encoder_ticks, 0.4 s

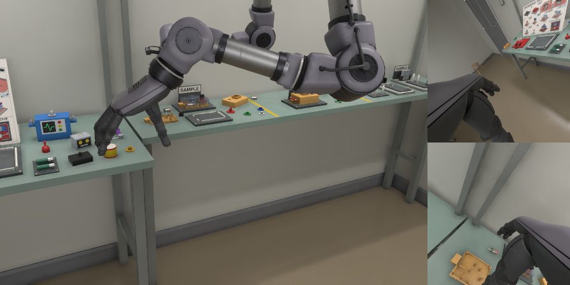R joints -10 10 97 -27 -80 84, 355 -431 156, 0 0 -100, 21 -98 0, 96, tips 15 -10 124, 26 103 125, 5 104 125, -11 40 66, -27 37 60. L joints -10 30 119 21 -69 15, 435 380 272, 0 0 -100, -100 0 0, 96, tips 15 12 123, 26 -105 124, 5 -106 125, -16 -106 122, -40 -102 103. Torso joints 680. Base. Camera 409 1075 587, -16 -90 -41, -99 17 3
1929,2163,3149,1742,1133,2999,96,15,-10,124,26,103,125,5,104,125,-11,40,66,-27,37,60,1935,2389,3398,2292,1262,2217,96,15,12,123,26,-105,124,5,-106,125,-16,-106,122,-40,-102,103,680,0,0,2048

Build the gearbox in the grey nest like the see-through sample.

1953,2137,3002,1702,1248,3050,83,15,-2,125,25,98,126,5,98,125,-11,40,66,-27,38,60,1935,2389,3398,2292,1262,2217,96,15,12,123,26,-105,124,5,-106,125,-16,-106,122,-40,-102,103,680,0,0,2048
